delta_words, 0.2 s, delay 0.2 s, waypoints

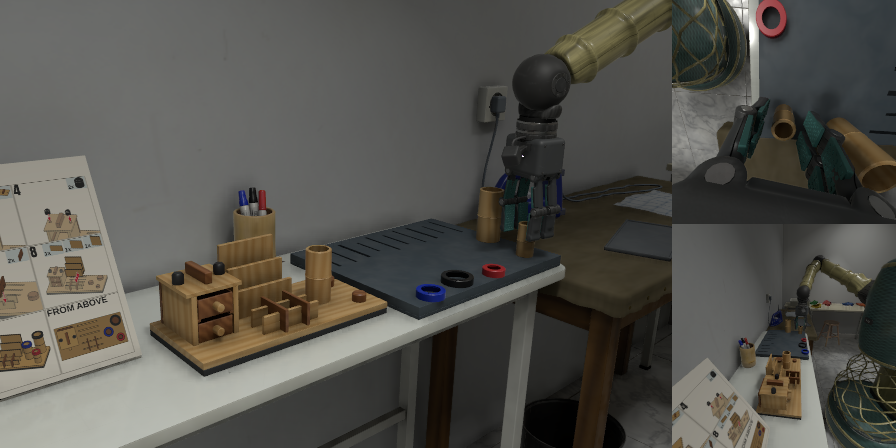R 323 303 1061, 1 100 2, -48 -1 88, 48. Camera 377, 1 28 96, 100 -2 0

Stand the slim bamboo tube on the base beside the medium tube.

R right 0 tipleft 1 close 40
